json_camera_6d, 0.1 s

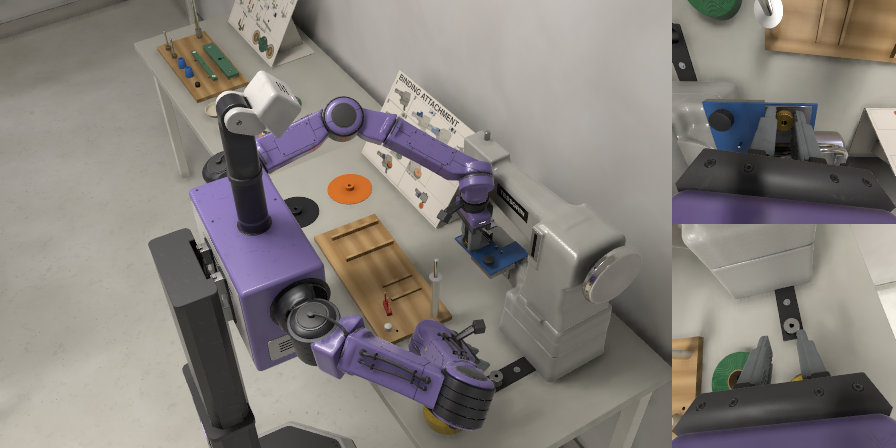R 328 315 1809, 62 31 72, 46 60 -65, 34. L 336 42 1949, 6 71 70, -34 -65 68, 23. Base. Camera 1627, -6 -71 -70
{"right": {"position": [0.328, 0.315, 1.809], "rotation": [0.639, -0.733, -0.231, 0.458, 0.604, -0.652], "gripper": 0.034}, "left": {"position": [0.336, 0.042, 1.949], "rotation": [-0.939, 0.279, -0.199, -0.337, -0.647, 0.684], "gripper": 0.023}, "base": [0.000, 0.000, 0.000]}

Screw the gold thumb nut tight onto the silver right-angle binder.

{"right": {"position": [0.327, 0.314, 1.808], "rotation": [0.639, -0.734, -0.231, 0.458, 0.604, -0.652], "gripper": 0.034}, "left": {"position": [0.335, 0.041, 1.950], "rotation": [-0.784, 0.469, -0.407, -0.618, -0.525, 0.586], "gripper": 0.038}, "base": [0.000, 0.000, 0.001]}
